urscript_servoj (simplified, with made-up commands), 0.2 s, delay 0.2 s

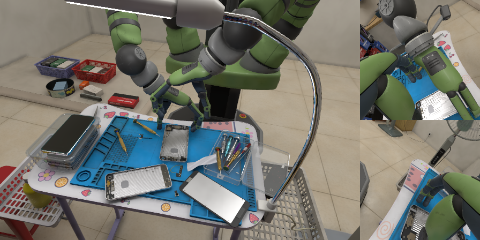R joints 3 43 12 100 18 45 -108, 575 -71 20, -1 6 -100, -20 98 6, 91, tips 15 -15 145, 24 91 144, 6 91 144. L joints -16 41 4 89 17 39 -72, 634 -35 121, -1 0 -100, -21 98 0, 108, tips 15 20 143, 23 -102 144, 6 -102 144. Torso joints 282. Camera 1110 80 477, -76 -20 -61, -28 96 3
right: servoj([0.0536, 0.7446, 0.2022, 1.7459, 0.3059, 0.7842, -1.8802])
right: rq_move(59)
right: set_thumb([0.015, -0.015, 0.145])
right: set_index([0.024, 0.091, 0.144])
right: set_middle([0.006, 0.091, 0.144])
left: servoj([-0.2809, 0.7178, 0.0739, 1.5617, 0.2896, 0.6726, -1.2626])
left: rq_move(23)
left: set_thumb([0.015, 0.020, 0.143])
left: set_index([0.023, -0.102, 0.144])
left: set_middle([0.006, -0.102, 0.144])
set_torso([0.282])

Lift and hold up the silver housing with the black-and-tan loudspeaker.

right: servoj([0.0602, 0.7497, 0.2066, 1.7421, 0.3073, 0.7900, -1.8912])
right: rq_move(119)
right: set_thumb([0.015, -0.002, 0.145])
right: set_index([0.024, 0.074, 0.144])
right: set_middle([0.006, 0.074, 0.144])
left: rq_move(22)
left: set_thumb([0.015, 0.021, 0.143])
left: set_middle([0.006, -0.101, 0.144])
